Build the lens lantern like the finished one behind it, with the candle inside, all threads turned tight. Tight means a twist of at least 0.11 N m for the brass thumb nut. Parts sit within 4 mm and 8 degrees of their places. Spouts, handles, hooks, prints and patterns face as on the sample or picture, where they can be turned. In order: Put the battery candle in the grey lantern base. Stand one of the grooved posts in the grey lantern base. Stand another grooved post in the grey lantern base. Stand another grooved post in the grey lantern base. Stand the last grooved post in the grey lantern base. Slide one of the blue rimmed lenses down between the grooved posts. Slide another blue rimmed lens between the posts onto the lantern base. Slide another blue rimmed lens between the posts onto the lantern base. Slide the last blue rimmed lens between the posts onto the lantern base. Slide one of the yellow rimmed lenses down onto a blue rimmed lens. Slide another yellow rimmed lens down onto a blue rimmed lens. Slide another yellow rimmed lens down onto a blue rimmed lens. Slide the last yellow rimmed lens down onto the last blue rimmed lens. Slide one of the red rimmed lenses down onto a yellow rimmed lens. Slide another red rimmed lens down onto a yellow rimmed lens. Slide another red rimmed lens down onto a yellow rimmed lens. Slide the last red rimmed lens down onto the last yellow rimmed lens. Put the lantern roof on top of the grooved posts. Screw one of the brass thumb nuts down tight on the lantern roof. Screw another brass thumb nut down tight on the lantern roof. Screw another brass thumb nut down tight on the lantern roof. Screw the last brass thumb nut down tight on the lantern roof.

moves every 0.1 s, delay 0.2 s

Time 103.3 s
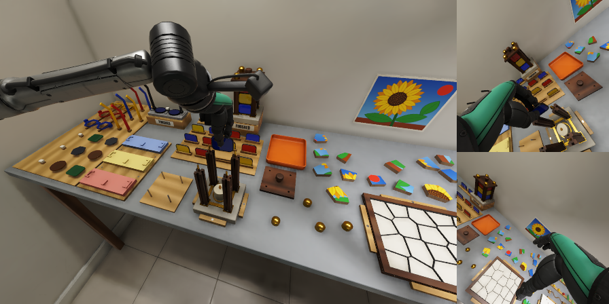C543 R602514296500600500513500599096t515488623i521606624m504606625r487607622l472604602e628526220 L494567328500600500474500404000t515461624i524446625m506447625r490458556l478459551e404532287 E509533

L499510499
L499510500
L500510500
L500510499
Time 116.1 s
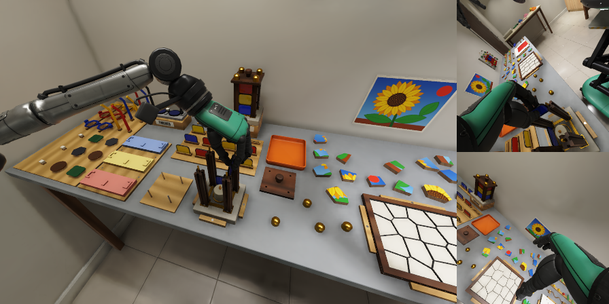C543 R602514296500600500513500599096t515488623i521606624m504606625r487607622l472604602e628526220 L499577317505600500404505527000t515461624i524446625m506446625r490457556l478458551e403543287 E509533

L508519497510500531500l500500501e539478523
L508521497511500532500m500502499e545481522
L505523498508500525500i500501500r500501501e536489516
L502525499505500515500
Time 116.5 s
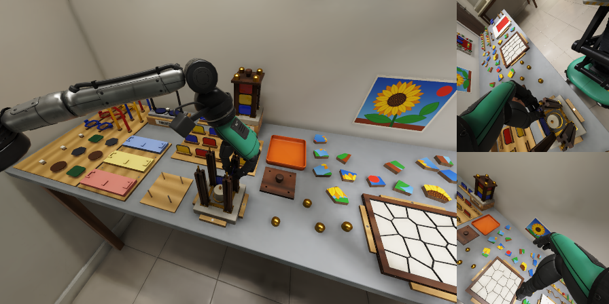C543 R602514296500600500513500599096t515488623i521606624m504606625r487607622l472604602e628526220 L500585317467594511410466525001t515463625i523447625m506447625r490457557l478458552e416536295 E509533

L500531499m500501500r500501501l501501501
L500533499t501491497
L500529499i500501500
L500521499
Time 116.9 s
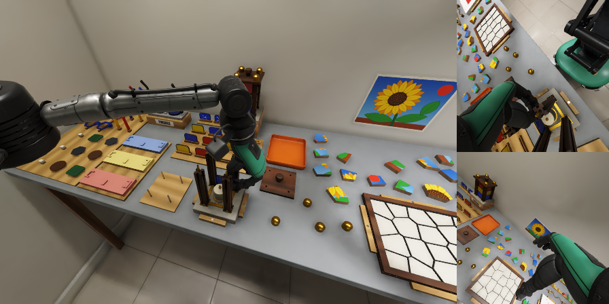C543 R602514296500600500513500599096t515488623i521606624m504606625r487607622l472604602e628526220 L500597317455588514415453523002t514463625i523446625m507446625r490458558l478459553e422538297 E509533

L500511499r499500501
hold
hold
hold
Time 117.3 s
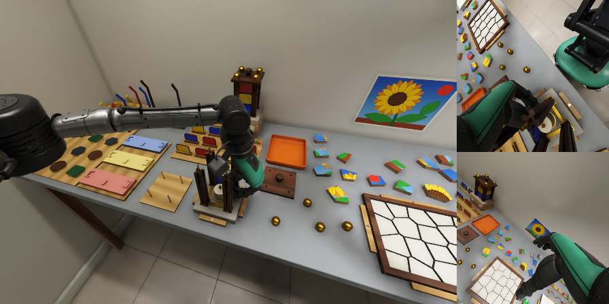C543 R602514296500600500513500599096t515488623i521606624m504606625r487607622l472604602e628526220 L500601317455588514415453523003t514464625i524446625m507446625r490458558l478459553e422541297 E509533

Lt501496499m500501500
Lt500501500i500501500m500501500
Li500499500m500499500
Lt500501500i500498500m500498500
Lt500501500i500497500m500497500
Lt500502500i500496500m500496500
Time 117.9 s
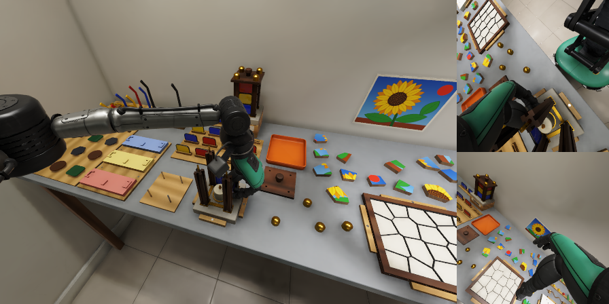C543 R602514296500600500513500599096t515488623i521606624m504606625r487607622l472604602e628526220 L500601317455588514415453523006t514466625i524445625m507445625r490458559l478459553e422541297 E509533

Lt501507499i500490500m500491500r500500502l500500502
Lt501508499i500489500m500489500r500501505l500500503
Ll500501503
Lt500503500r500501504l500500503
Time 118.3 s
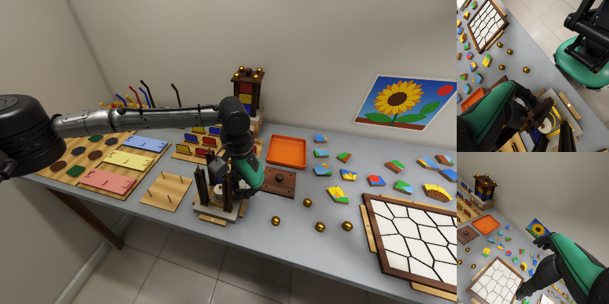C543 R602514296500600500513500599096t515488623i521606624m504606625r487607622l472604602e628526220 L500601316455588514415453523017t515470625i524438625m507438625r490458560l478460554e422541297 E509533

hold
Lr500500502l501500502
hold
hold
L500493500l500501501
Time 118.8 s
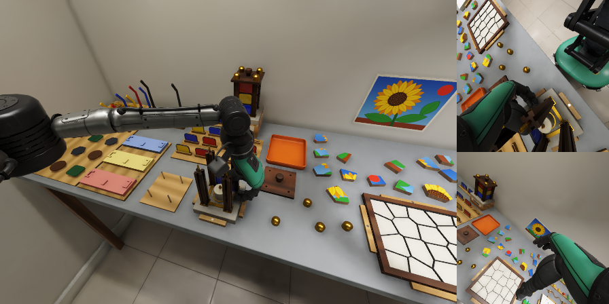C543 R602514296500600500513500599096t515488623i521606624m504606625r487607622l472604602e628526220 L500601317455588514415453523027t515475624i524432625m507432625r490459566l479460558e422541297 E509533

L500482500
L500468500e500484500
L500458501e501479500
L500452501
L500451500
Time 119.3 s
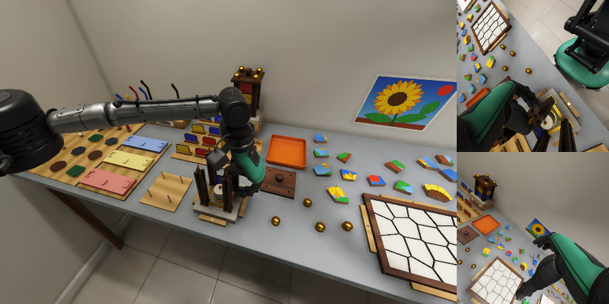C543 R602514296500600500513500599096t515488623i521606624m504606625r487607622l472604602e628526220 L500593317455588514415453523027t515475624i524432625m507432625r490459566l478461559e422535297 E509533

L500451500
L500451500
L500456504500497500500e504479498
L498466511499493499500
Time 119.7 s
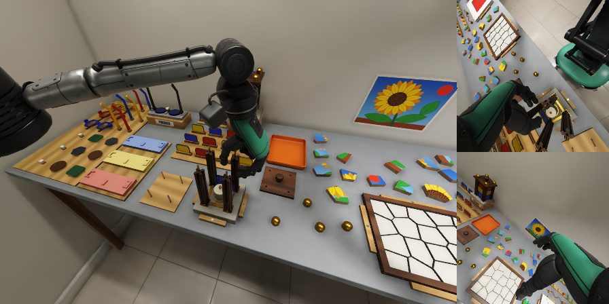C543 R602514296500600500513500599096t515488623i521606624m504606625r487607622l472604602e628526220 L500573317456588515415453524027t515475624i524432625m507432625r490459566l478461559e423528297 E509533

L494484525499486496500
L489506541498477493500
L484521554499470491500
L479528559500467490500
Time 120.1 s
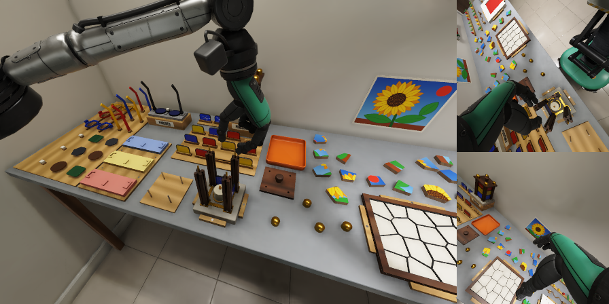C543 R602514296500600500513500599096t515488623i521606624m504606625r487607622l472604602e628526220 L499562323457590508411457512027t515475624i524432625m507432625r490459566l478461559e421526296 E509533

L475529559502466489500e482515495
L472529557503466489500e482514494
L469529555505466490500e484513494
L466530553506466491500
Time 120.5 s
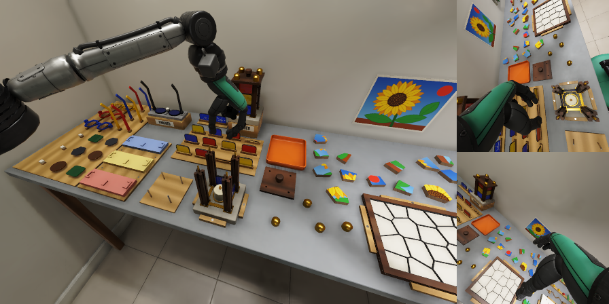C543 R602514296500600500513500599096t515488623i521606624m504606625r487607622l472604602e628526220 L491573345471595491410470470027t515475624i524432625m507432625r490459566l478461559e416532294 E509533

L462529551507466491500
L460530548508466492500
L458529545509466493500
L457529542510466494500e488510493
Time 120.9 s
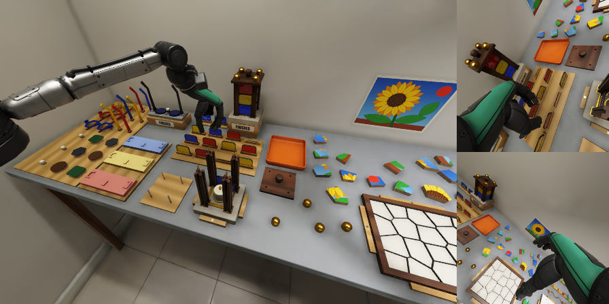C543 R602515296500600500513500599096t515488623i521606624m504606625r487607622l472604602e628526220 L477585366489599488431484429027t515475624i524432625m507432625r490459566l478461559e410538292 E509533

L463528534509472495500e491508494
L474526522507481497500
L486519511504489498500
L495510503
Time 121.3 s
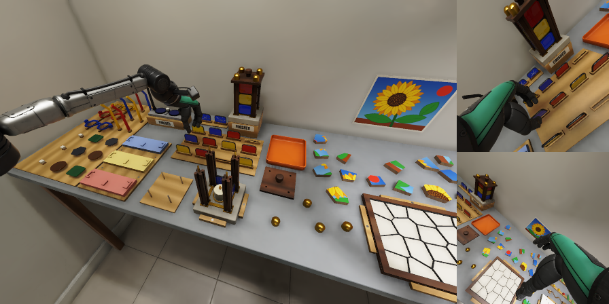C543 R602514296500600500513500599096t515488623i521606624m504606625r487607622l472604602e628526220 L461598383500600498469498405027t515475624i524432625m507432625r490459566l478461559e407542290 E509533

hold
hold
L500500500
hold
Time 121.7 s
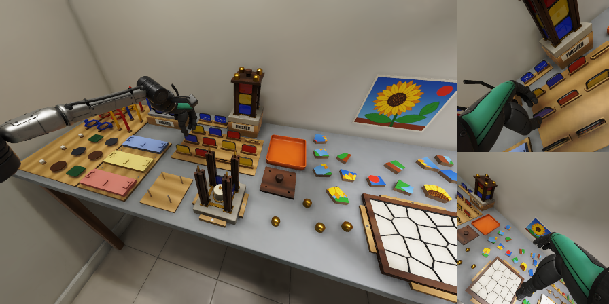C543 R602514296500600500513500599096t515488623i521606624m504606625r487607622l472604602e628526220 L459600384501600499473500404027t515475624i524432625m507432625r490459566l478461559e407543289 E509533

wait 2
L501506500500500501500t500495500i500505500m499504500
L501512500
L501516499t500495500i500506500m500504500
L500514499t500496500i500506500m500504500
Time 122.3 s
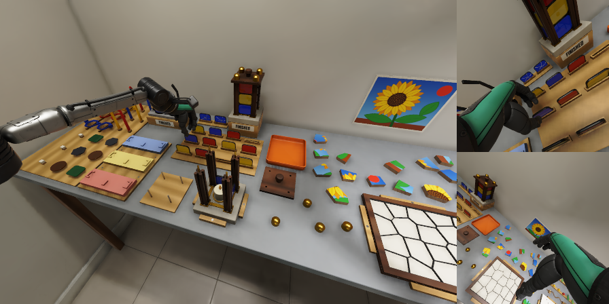C543 R602514296500600500513500599096t515488623i521606624m504606625r487607622l472604602e628526220 L460604384500600499473499404019t515470624i524437626m506436625r490459566l478461559e407544290 E509533

L500508500t500496500i500506500m500504500
Lt500496500i500506500m500505500
Lt500496500i500506500m500505500
Lt500496500i500506500m500505500
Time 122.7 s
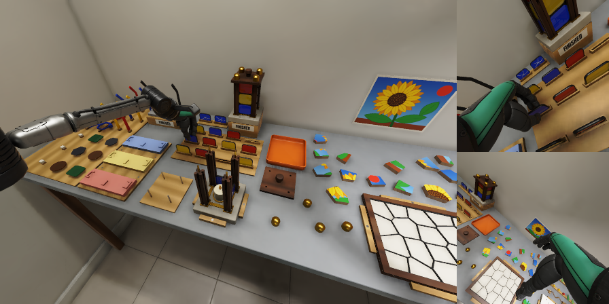C543 R602514296500600500513500599096t515488623i521606624m504606625r487607622l472604602e628526220 L460607384500600499473499404010t515466624i524443626m506440625r490459566l478461559e408545290 E509533

L500500499t500496500i500505499m500505500
L500498499t500495500i500502499m500505500
L500489500t500500499m500505500
L500478500501498500500t500495498i499504499m500500499
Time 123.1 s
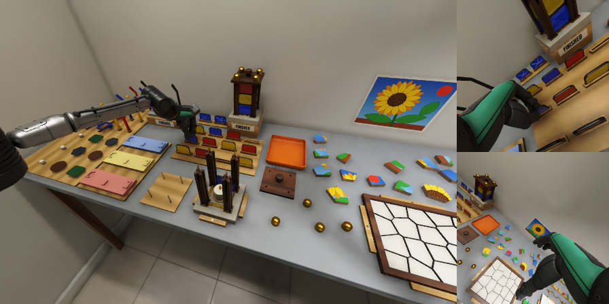C543 R602514296500600500513500599096t515488623i521606624m504606625r487607622l472604602e628526220 L460606384500600499473499404002t515463625i524447626m506446626r490459566l478461559e408545290 E509533

L503473495500493500500t501491497i498507498m500502498r500500498l501499498
L506473486500485500500t501487496i498507498m500503497r500500497e494485497
L510470473500473500500l501499497e494481497
L513465461500462500500m499505498r500500497e496480498
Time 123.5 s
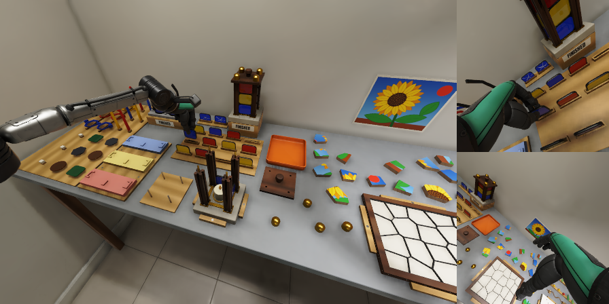C543 R602514296500600500513500599096t515488623i521606624m504606625r487607622l472604602e628526220 L461596380500600500487500401000t515462624i524449626m507446625r490459564l479460557e406541289 E509533

L515463452500457500500m499505498r500500497l500500498e503482502
L515463449500457500500l500500498e512483507
L517464447499459500500r500500497l500500498e517483509
L518467445498461500500e523485512
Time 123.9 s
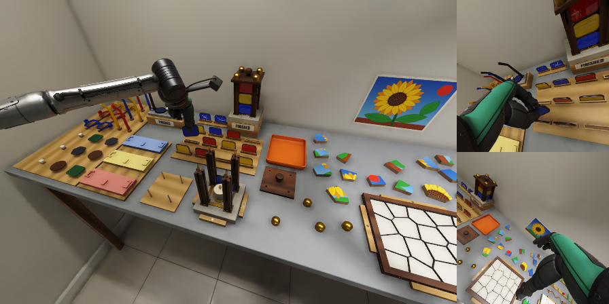C543 R602514296500600500513500599096t515488623i521606624m504606625r487607622l472604602e628526220 L467581361501600501544501410000t514462624i524449626m506446625r490460561l479460554e406534289 E509533

L519469443498463500500t502489496r500499497l500499498e526478511
L521470443498465501500e530467509
Re500500499 L523471444498467501500e533451503
L522475446498469501500r500499498l500499498e536444497
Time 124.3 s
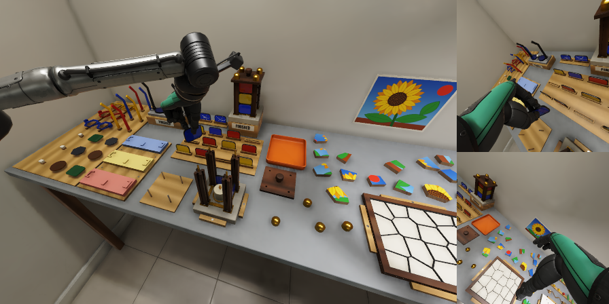C543 R602514296500600500513500599096t515488623i521606624m504606625r487607622l472604602e628526220 L474570342501600501578500438000t515462624i524449626m506446625r490459558l478459552e415525293 E509533

L519481455498474500500e530450492
L515490466498481500500e524467493
L509505481498489500500e516482496
L504515492e510491498
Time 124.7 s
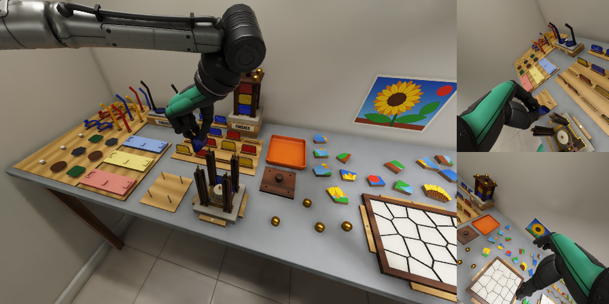C543 R602514296500600500513500599096t515488623i521606624m504606625r487607622l472604602e628526220 L482562324500600501595501469000t515462624i524449626m506446625r490458556l478458551e426506291 E509533

L501514498e505495499
hold
hold
hold
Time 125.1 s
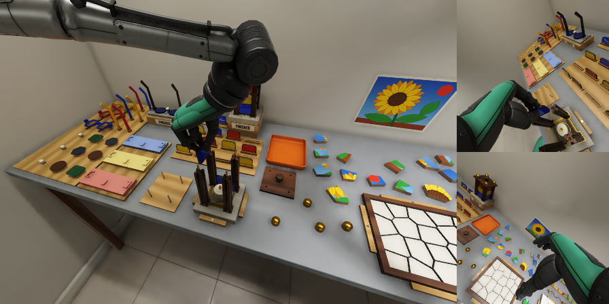C543 R602514296500600500513500599096t515488623i521606624m504606625r487607622l472604602e628526220 L483567322499600500596501473000t515462624i524449626m506446625r490458556l478458550e429504291 E509533

hold
hold
L499503500500495501500e505496499
L498506499500491501500e510491497
L498509499501492501500e511491497
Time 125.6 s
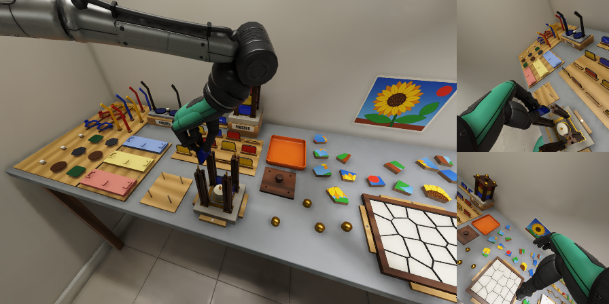C543 R602514296500600500513500599096t515488623i521606624m504606625r487607622l472604602e628526220 L483567322499600500596501473000t515462624i524449626m506446625r490458556l478458550e430503291 E509533

L499510499501496501500e507496499
L500511500e506498500
L500510500e505497499
L500506500e503497499
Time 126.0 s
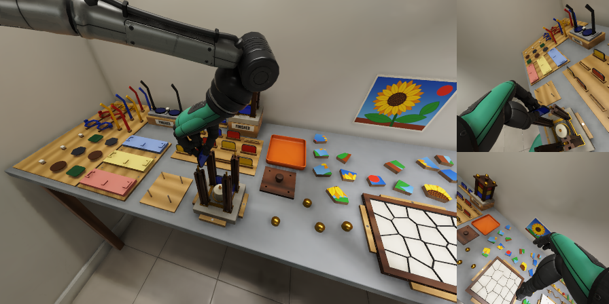C543 R602514296500600500513500599096t515488623i521606624m504606625r487607622l472604602e628526220 L483572321498600501598503482000t515462624i524449626m506446625r490458556l478458550e433501290 E509533

hold
hold
hold
hold
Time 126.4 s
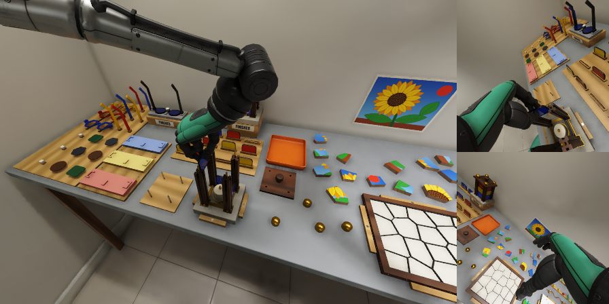C543 R602514296500600500513500599096t515488623i521606624m504606625r487607622l472604602e628526220 L483573322498600501598503482000t515462624i524449626m506446625r490458556l478458550e434500290 E509533

L500509500499500497500t503491498r500499500
L500518500497500493500t503492498m500504498
L496524501493499481500t502493498i499505498
L494524502491499470500m500503498l501500501
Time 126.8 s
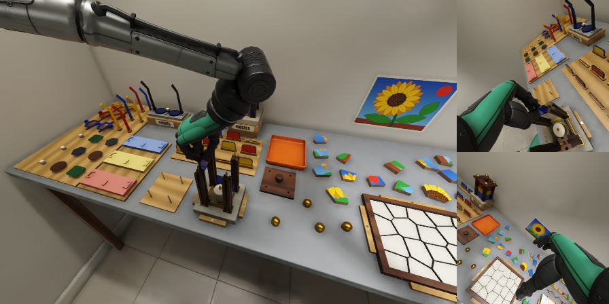C543 R602514296500600500513500599096t515488623i521606624m504606625r487607622l472604602e628526220 L483578322504600498598495482000t515463624i524449626m506447625r490457556l478458550e432502291 E509533

L492526502491500467500t502493498r500500501
L494528502493501473500i499504499m500502499l501501501e454526490
L497533501495500485500i499503499l500501501e477522497
L500537500498500495500t502492498m500501500r500500501e494516503
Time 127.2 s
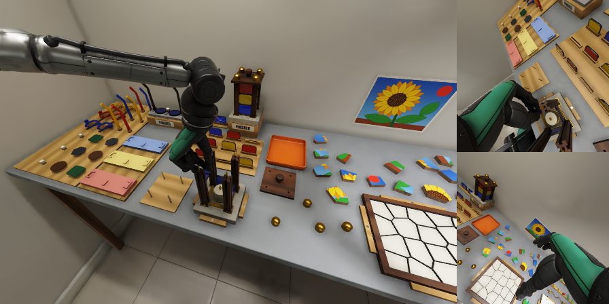C543 R602514296500600500513500599096t515488623i521606624m504606625r487607622l472604602e629526220 L482587322541591488589458485002t515465625i524449626m506447624r490457557l479458551e413513288 E509533

L500533500l500500501e503512506
L500526500500500500500e503509505
L500513500r500501501
hold
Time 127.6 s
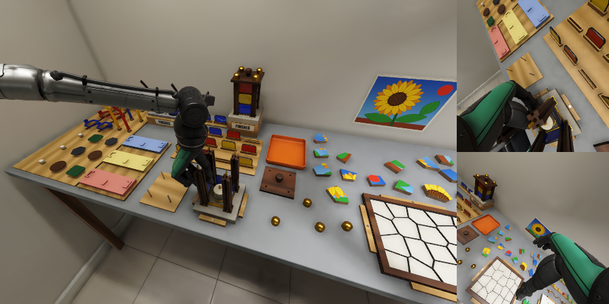C543 R602514296500600500513500599096t515488623i521606624m504606625r487607622l472604602e628526220 L482601322545588487587454486002t515465625i524449626m507447624r490457558l478459552e411518289 E509533

L500500500
hold
hold
hold
Lt500496499i499501500m500501500
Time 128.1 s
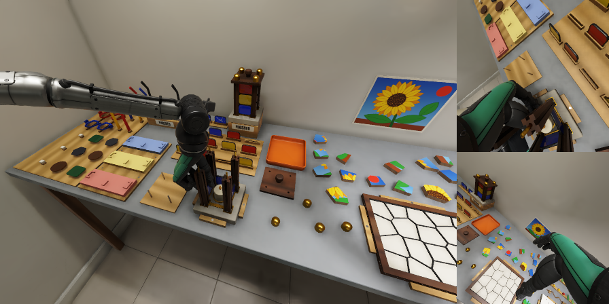C543 R602515296500600500513500599096t515488623i521606624m504606625r487607622l472604602e628526220 L482602322545588487588454486002t516465625i524449626m507447625r490458558l478459553e412519290 E509533

Lt500499500i500501500m500501500
Lt500501500i500499500m500499500
L500500500t500501500i500498500m500498500
Lt500502500i500497500m500497500
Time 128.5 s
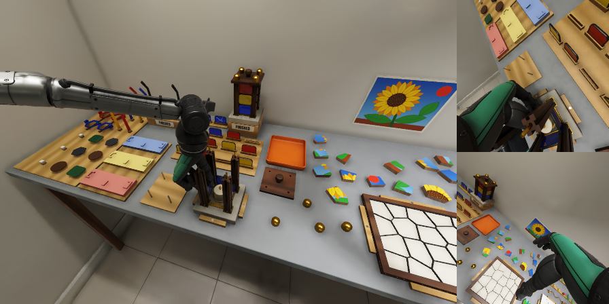C543 R602514296500600500513500599096t515488623i521606624m504606625r487607622l472604602e628526220 L482602322545588487588454486004t515467626i524448626m507447625r490458558l478459553e412519290 E509533

Lt500502499i500496500m500496500
Lt500507499i500489500m500491500r500500502l500501502
Lt500508499i500486500m500489500r500502503l500501504
Lt500505500r500503504l500500503
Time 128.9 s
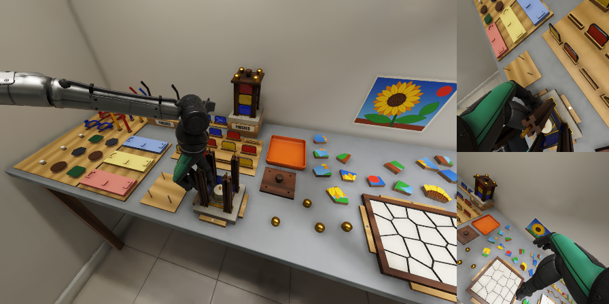C543 R602514296500600500513500599096t515488623i521606624m504606625r487607622l472604602e628526220 L482602322545588487587454486010t515468625i524445626m507443625r490458559l478459553e412519290 E509533

Lm500495501r500502503l500500503
Lr500500502
Lr500499503l501501503
hold
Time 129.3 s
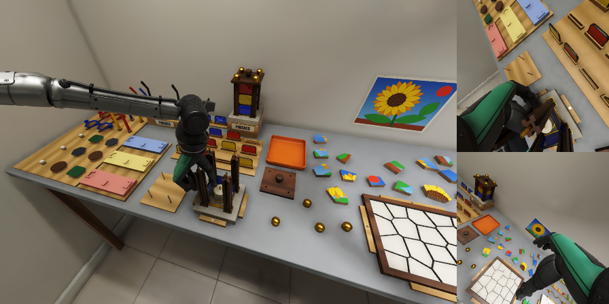C543 R602514296500600500513500599096t515488623i521606624m504606625r487607622l472604602e628526220 L482602322545588487587453486028t515475625i524432626m507432625r490461563l478460557e412519290 E509533

hold
L500494500
L500483500
L500471500
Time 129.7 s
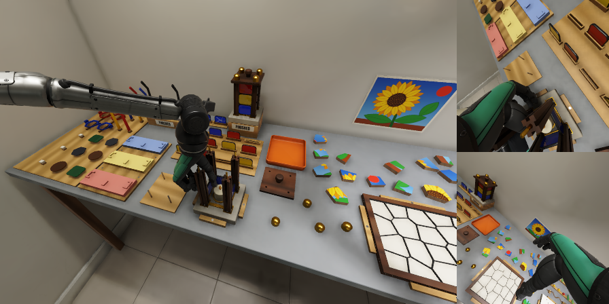C543 R602514296500600500513500599096t515488623i521606624m504606625r487607622l472604602e628526220 L482600322545588487587453486028t515475625i524432626m507432626r490460566l479460559e411519290 E509533

L500461500
L500456500e498483492
L500454500e498482491
L500456501e499484492
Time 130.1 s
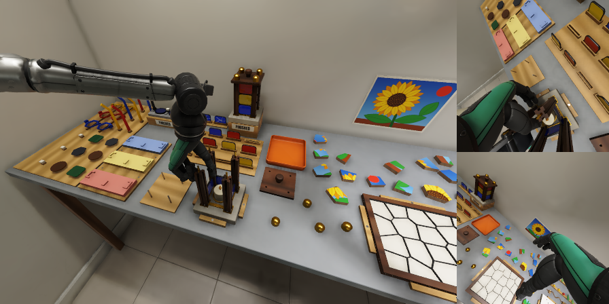C543 R602514296500600500513500599096t515488623i521606624m504606625r487607622l472604602e628526220 L482587322545588487587453486028t515475625i524432626m507432626r490460566l479460559e410514287 E509533

L500458501
L500467504500502500500
L498481510500505502500
L496496523501511504500
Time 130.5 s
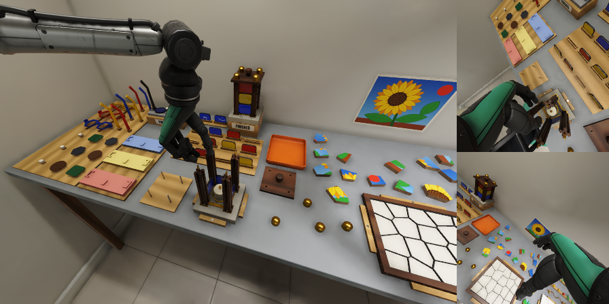C543 R602514296500600500513500599096t515488623i521606624m504606625r487607622l472604602e628526220 L482570323545588487587453485028t515475625i524432626m507432626r490460566l479460559e409508284 E509533

L494508539503519505500
L493516551504526507500e518507513
L494520558506530508500e522509515
L497521560507533508500e524510515
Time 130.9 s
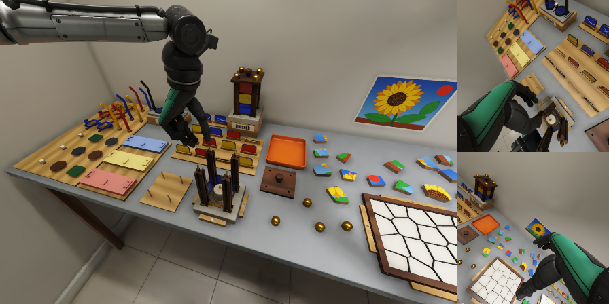C543 R602514296500600500513500599096t515488623i521606624m504606625r487607622l472604602e628526220 L479572339533592478582461459028t515475625i524432626m507432626r490460566l479460559e415509287 E509533

L500522560508535507500e524513515
L503522559510536506500e521515513
Re500501501 L505523559512538505500e518519512
L507525558513540504500e516523512
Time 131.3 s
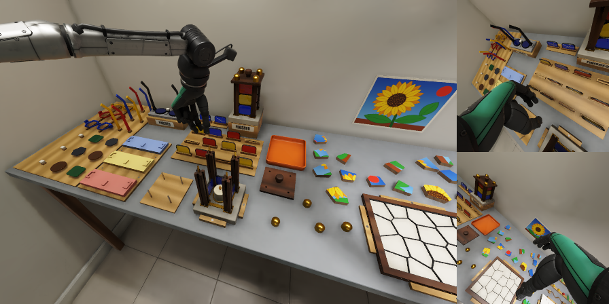C543 R602515296500600500513500599096t515488623i521606624m504606625r487607622l472604602e628526220 L478581363513596476556473421028t515475625i524432626m507432626r490460566l479460559e424514294 E509533

L509526556514542503500e513526511
L510527551514543501500e508529508
L510527545514542499500e506531507
L508525535512535497500
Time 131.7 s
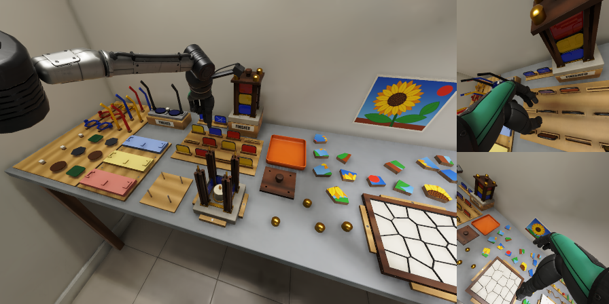C543 R602514296500600500513500599096t515488623i521606624m504606625r487607622l472604602e628526220 L481592385500599489503489401028t515475625i524432626m507432626r490460566l479460559e430525298 E509533

L505523522509523497500
L502517511505512498500
L501509504503505499500
hold
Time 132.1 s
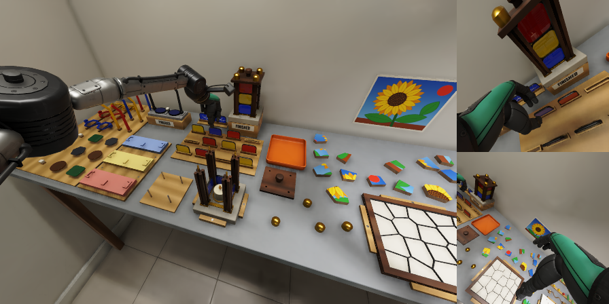C543 R602514296500600500513500599096t515488623i521606624m504606625r487607622l472604602e628526220 L482599393500600498475498403028t515475625i524432626m507432626r490460566l479460559e432535300 E509533

hold
hold
hold
L500506500t500494500i500507500m500506500
L501512499
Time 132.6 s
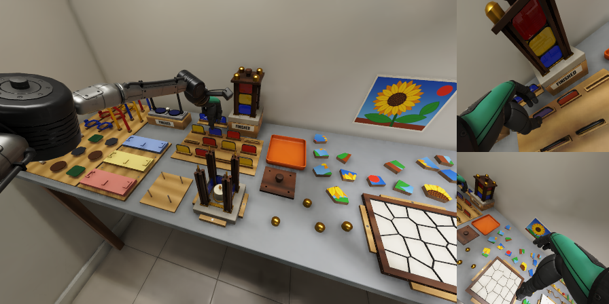C543 R602514296500600500513500599096t515488623i521606624m504606625r487607622l472604602e628526220 L483600394501600500473500404028t515475625i524432626m507432626r490460566l479460559e432535300 E509533

L501516499t500494500i500507500m500506500
L500514499t500494500i499507500m500506500
L500508500t500495500i500507500m500506500
Lt500494499i500508499m500506499
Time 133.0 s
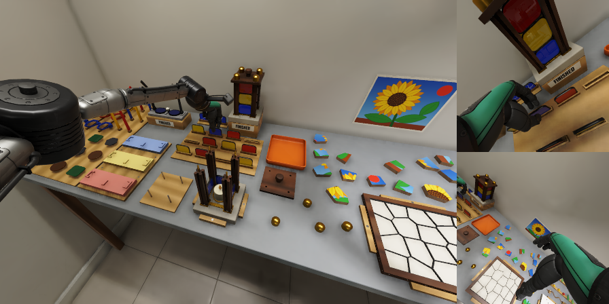C543 R602514296500600500513500599096t515488623i521606624m504606625r487607622l472604602e628526220 L483606394501600500473500404013t515468625i524440626m507439626r490460566l479460559e432538300 E509533

Lt500494499i500507499m500506499
Lt500495500m500506500
L500500499t500499499i499502499m499500500
L500498499t501494498i499503499m499501499l500500499
